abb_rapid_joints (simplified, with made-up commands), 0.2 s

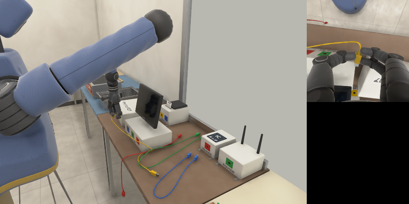R joints 115 4 -109 120 -63 12 115, 535 147 116, 3 1 -100, 0 100 1, 9, tips 0 -16 158, 15 15 159, -15 16 159. Torso joints 637. Base. Camera 159 -929 658, 48 80 -37, 86 -52 0
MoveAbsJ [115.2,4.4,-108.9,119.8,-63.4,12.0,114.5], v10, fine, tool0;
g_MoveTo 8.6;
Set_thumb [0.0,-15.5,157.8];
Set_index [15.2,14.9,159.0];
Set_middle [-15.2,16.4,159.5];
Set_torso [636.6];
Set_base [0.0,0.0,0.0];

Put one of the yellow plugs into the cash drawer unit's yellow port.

MoveAbsJ [113.1,-1.4,-108.7,115.1,-62.7,10.6,117.0], v400, fine, tool0;
g_MoveTo 0.0;
Set_thumb [0.0,-7.8,153.6];
Set_index [15.2,9.9,156.8];
Set_middle [-15.2,10.0,156.8];
Set_base [0.0,0.1,0.0];
